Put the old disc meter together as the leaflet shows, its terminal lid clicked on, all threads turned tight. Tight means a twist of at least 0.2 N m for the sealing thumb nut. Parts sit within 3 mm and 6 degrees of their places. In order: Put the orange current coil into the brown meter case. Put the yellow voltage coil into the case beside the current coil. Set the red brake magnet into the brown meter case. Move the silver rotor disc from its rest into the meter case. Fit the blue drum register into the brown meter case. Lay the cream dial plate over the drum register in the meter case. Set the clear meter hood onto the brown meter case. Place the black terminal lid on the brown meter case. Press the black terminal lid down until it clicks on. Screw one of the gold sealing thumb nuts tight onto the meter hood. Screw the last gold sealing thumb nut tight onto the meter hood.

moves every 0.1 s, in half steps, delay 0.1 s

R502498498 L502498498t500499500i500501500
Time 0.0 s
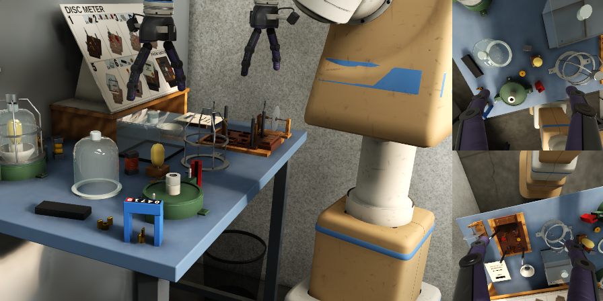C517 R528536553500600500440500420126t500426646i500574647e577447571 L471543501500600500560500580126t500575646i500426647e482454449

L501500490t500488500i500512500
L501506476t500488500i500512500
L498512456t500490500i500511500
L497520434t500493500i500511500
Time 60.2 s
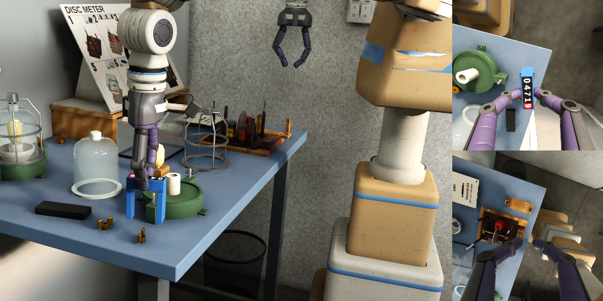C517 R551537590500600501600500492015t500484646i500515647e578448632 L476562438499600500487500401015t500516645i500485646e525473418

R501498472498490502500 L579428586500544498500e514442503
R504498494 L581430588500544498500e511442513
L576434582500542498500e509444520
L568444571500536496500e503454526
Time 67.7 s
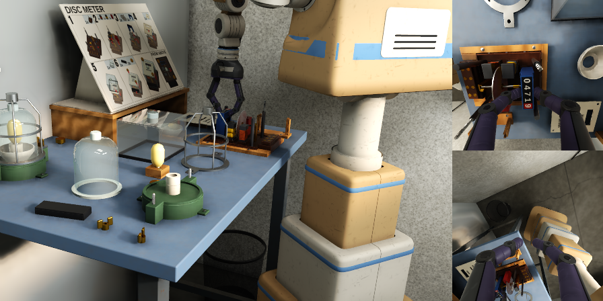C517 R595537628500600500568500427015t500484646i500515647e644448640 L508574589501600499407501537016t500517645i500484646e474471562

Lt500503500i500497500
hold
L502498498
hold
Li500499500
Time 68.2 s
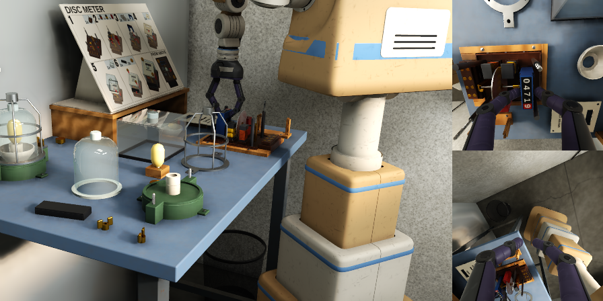C517 R595537628500600500569500427015t500484646i500515647e644448640 L508574589500600499407501537022t500519645i500481646e474471562

Lt500501500i500498500
Lt500502501
Li500498501
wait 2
L502482498
L500462500500498500500t500506500i500495500
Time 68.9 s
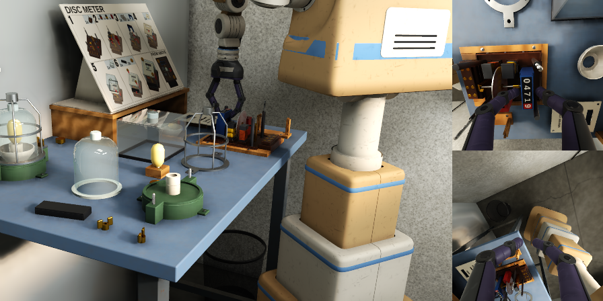C517 R595537628500600500568500427015t500484646i500515647e644448640 L508573589501600499407501537027t500522646i500478647e474471561

L496444508500490500500t500518500i500483500
L491440518500476500500t500528500i500472500
L484462539500454500500t500535500i500465500
L477492555500436500500t500532500i500465499
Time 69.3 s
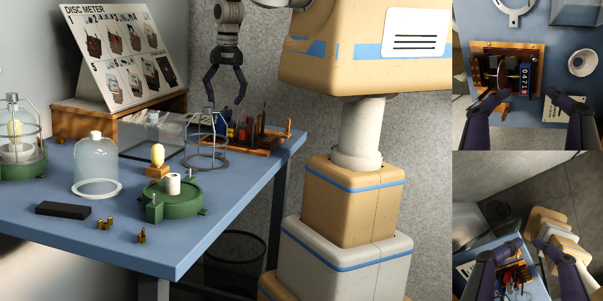C517 R595537628500600500569500427015t500484646i500515647e644448640 L507563592501600499403501526070t500545647i500458648e474466559

L473510563500428500500t500519500i500476499e517518525
L471514566500426502500t500510499
L471512564500428502500t500505499
L471512564502426502500
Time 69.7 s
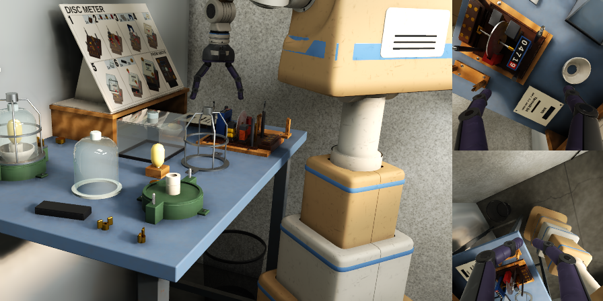C517 R595537628500600500568500427015t500484646i500515647e644448640 L500566607501600499405500470126t500572647i500428647e478469565

L471512564502426502500t500501500
L473512563502428502500t500499500
L473512563502426502500
L473514561502428502500
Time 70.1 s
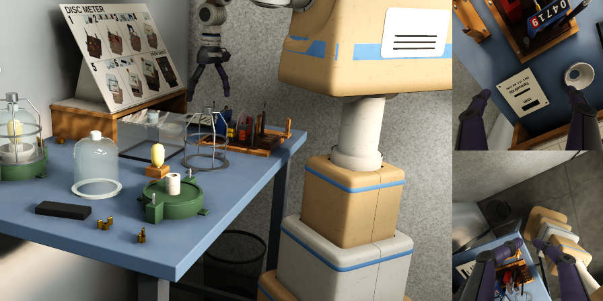C517 R595537628500600500569500427015t500484646i500515647e645448640 L495568618501600499428500431126t500573646i500428647e482475570

L475528553502438502500
L482542539502456502500
L491546518502476502500
L496538504
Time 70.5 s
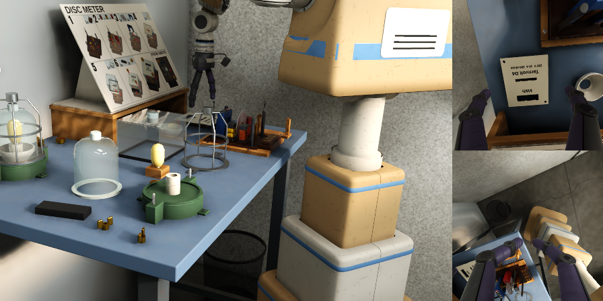C517 R595537628500600500569500427015t500484646i500515647e645448640 L490576629501600499461499408126t500572646i500428647e494486578

L500520498
L500506496
hold
L502498496500500500500
L502496496
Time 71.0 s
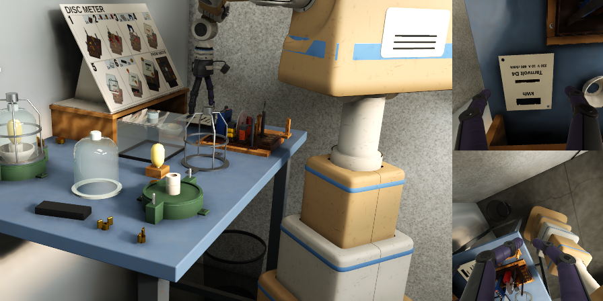C517 R595537628500600500569500427015t500484646i500515647e645448640 L490580629500600500461500408126t500572646i500428647e495488578

hold
hold
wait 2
L502496492
hold
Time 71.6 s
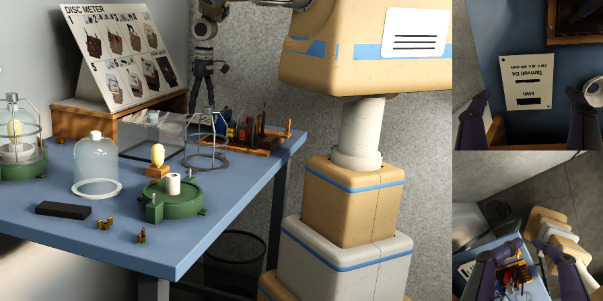C517 R595537628500600500568500427015t500484646i500515647e645448640 L490579629500600500461500408126t500572646i500428647e495488579

hold
hold
L500512496
L500526498
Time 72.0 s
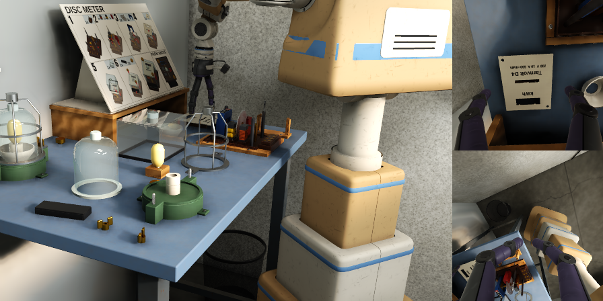C517 R595537628500600500568500427015t500484646i500515647e645448640 L490580629500600500462500408126t500572646i500428647e495489578

L500538498500498500500
L500538496
L500534496
L500528496
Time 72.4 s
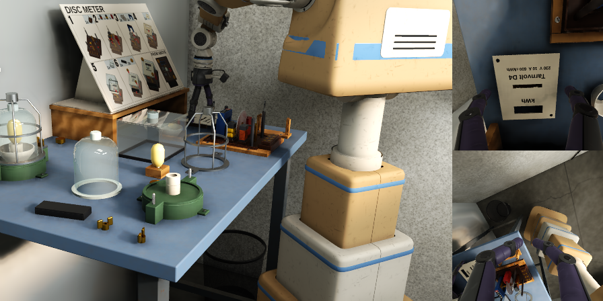C517 R595537628500600500568500427015t500484646i500515647e645448640 L490587629500600499462500407126t500572646i500428647e498494579

L502516494
hold
hold
Lt500494500i500506500
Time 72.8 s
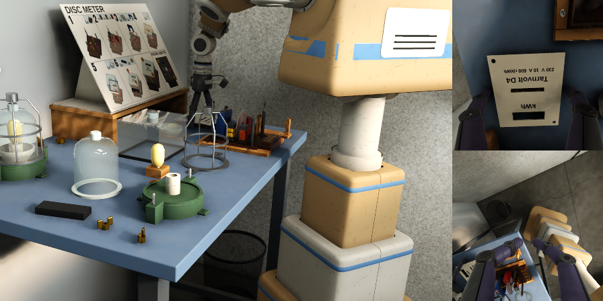C517 R595537628500600500569500427015t500484646i500515647e645448640 L490591629500600499462500407126t500572646i500428647e500497580

Lt500488500i500512500
Lt500489500i500511500
Lt500492499i500510499
Lt500498500i500499500
